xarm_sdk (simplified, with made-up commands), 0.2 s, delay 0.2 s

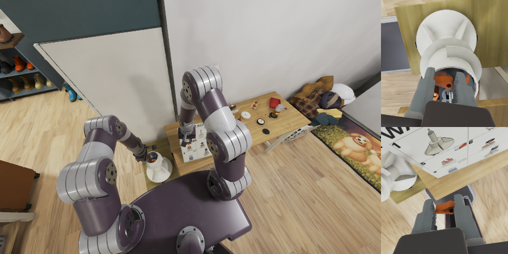R 366 -147 261, 0 0 -100, -33 -94 0, 28. L 418 135 123, 2 -1 -100, 96 -29 2, 28. Base. Camera 10 -27 955, 53 -21 -82, -37 -93 0
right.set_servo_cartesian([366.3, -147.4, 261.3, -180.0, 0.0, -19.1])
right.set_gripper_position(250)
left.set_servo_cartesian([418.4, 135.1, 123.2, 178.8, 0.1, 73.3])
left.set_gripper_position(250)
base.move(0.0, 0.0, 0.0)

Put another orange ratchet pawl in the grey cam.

right.set_servo_cartesian([366.2, -147.4, 261.3, -180.0, 0.0, -19.2])
right.set_gripper_position(195)
left.set_servo_cartesian([419.2, 134.5, 112.8, 178.8, 0.1, 73.3])
left.set_gripper_position(196)
base.move(0.0, -0.1, 0.0)
